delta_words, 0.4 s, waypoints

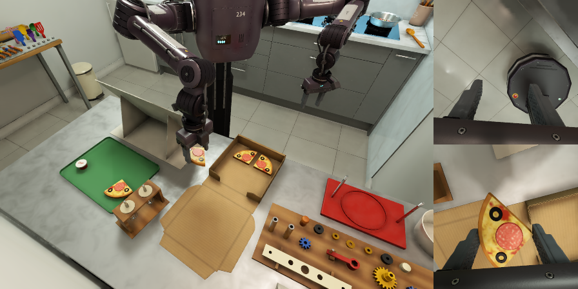R -64 570 492, 0 100 0, 69 0 72, 68. L 412 599 801, 0 100 0, -98 0 -20, 60. Base. Camera 750, 0 73 68, 100 0 0

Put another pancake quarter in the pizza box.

R right 103 down 49 away 31 cw 23 close 2 L away 1 B500500500
